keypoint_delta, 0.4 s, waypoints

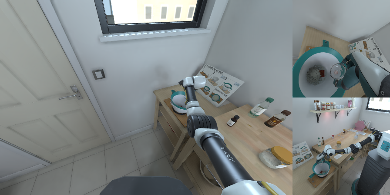R 348 527 624, 8 100 -1, 21 0 98, 34, tips 16 12 124, 15 78 125, 6 45 62, -10 43 56, -22 42 51. Base. Head 0 41. Camera 719, 0 66 75, 100 0 0

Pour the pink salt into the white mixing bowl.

R448510506604472511585473484t501514498i501487499m500500500r500499499l501499500 B500500500
